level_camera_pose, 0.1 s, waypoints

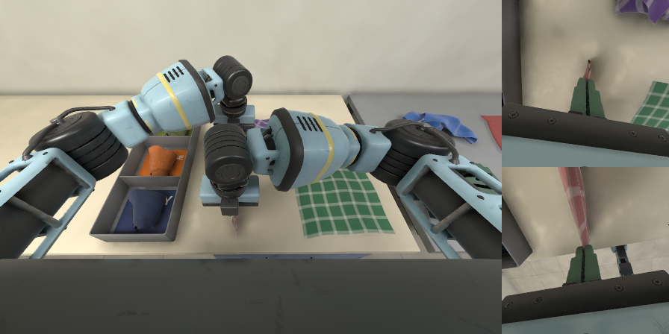R -44 421 176, -4 100 -1, 100 4 2, 2. L -50 421 411, -4 100 4, 100 4 2, 2. Base. Head 0 54. Camera 1350, 0 81 59, 100 0 0
R489605294496600499600504502002 L488605353496600504600504502002 B500500500 E500500

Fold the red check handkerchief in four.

R492608294500600499600500501000 L490608352494600507600505502000 E500496
